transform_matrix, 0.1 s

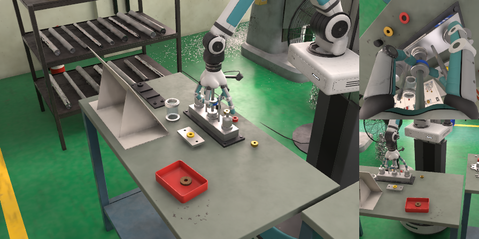R 529 27 104, 0 0 -100, 95 32 0, 35, tips 0 -23 132, 90 -29 145, 16 22 132, -15 21 132, -89 -29 145. Base. Camera 906 1274 857, -16 -83 -54, -98 21 -3
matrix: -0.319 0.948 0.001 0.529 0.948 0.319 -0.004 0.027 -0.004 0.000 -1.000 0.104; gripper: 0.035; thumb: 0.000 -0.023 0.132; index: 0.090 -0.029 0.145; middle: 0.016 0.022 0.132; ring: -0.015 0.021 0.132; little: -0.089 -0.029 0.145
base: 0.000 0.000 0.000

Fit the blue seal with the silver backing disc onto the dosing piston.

gripper: 0.020; thumb: 0.000 -0.021 0.130; index: 0.089 -0.029 0.145; middle: 0.014 0.019 0.131; ring: -0.014 0.020 0.131; little: -0.091 -0.029 0.145
